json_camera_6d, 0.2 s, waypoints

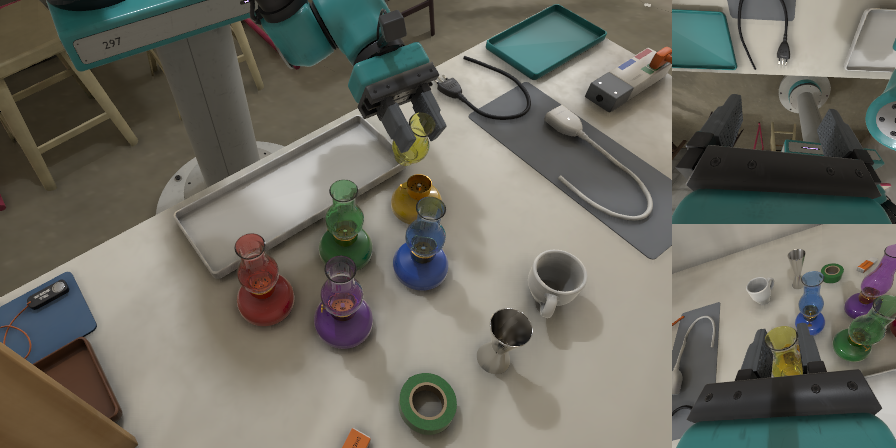R 103 -113 646, 43 89 -16, -89 39 -24, 32. L 174 -373 702, 3 58 82, -89 39 -24, 94. Camera 599, -3 -58 -82
{"right": {"position": [0.103, -0.113, 0.646], "rotation": [0.150, -0.249, -0.957, -0.888, 0.391, -0.241], "gripper": 0.032}, "left": {"position": [0.174, -0.373, 0.702], "rotation": [0.461, 0.715, -0.526, -0.887, 0.393, -0.242], "gripper": 0.094}}

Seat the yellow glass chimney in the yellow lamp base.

{"right": {"position": [0.114, -0.093, 0.638], "rotation": [0.119, -0.308, -0.944, -0.884, 0.400, -0.242], "gripper": 0.000}, "left": {"position": [0.174, -0.373, 0.702], "rotation": [0.461, 0.715, -0.525, -0.887, 0.393, -0.243], "gripper": 0.094}}
